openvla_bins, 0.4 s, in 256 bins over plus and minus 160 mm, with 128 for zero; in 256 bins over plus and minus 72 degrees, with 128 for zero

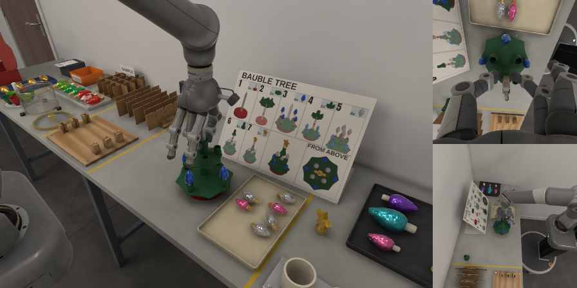R -36 -13 736, 1 83 55, -57 46 -68, 23, tips 0 -23 176, 30 95 176, 0 23 178, -30 95 176. Base. Camera 571, -2 -83 -56

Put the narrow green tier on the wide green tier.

128 139 135 128 128 128 14 128 126 129 128 128 128 128 131 130 128 128 128 128 128 128
